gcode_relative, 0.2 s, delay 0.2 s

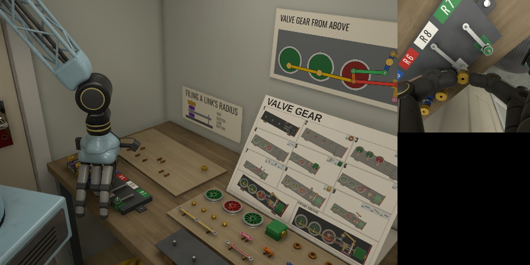R 512 20 42, 0 0 -100, -99 -16 0, 15, tips 0 -21 158, 30 105 170, 0 17 160, -30 106 171. Base. Camera -212 -430 612, 87 23 -44, 26 -97 1

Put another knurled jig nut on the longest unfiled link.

G91 G1 X0.7 Y0.4 Z0.1 A0.0 B0.0 C-15.8 S0.6
